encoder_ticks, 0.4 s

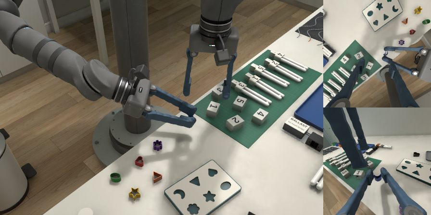R joints 51 32 -72 77 -67 27 -73, 656 4 850, 40 84 -36, 90 -43 -1, 23. L joints 72 8 -62 61 106 -126 65, 644 48 916, 1 0 -100, -42 -91 0, 78. Camera 1138 -224 1395, -68 22 -70, 30 95 0
2630,2406,1234,2923,1280,2357,1222,23,2862,2138,1340,2742,3251,610,2789,78

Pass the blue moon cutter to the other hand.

2846,2402,851,2993,1319,1956,1654,18,2851,2267,1337,2883,3337,564,2833,78
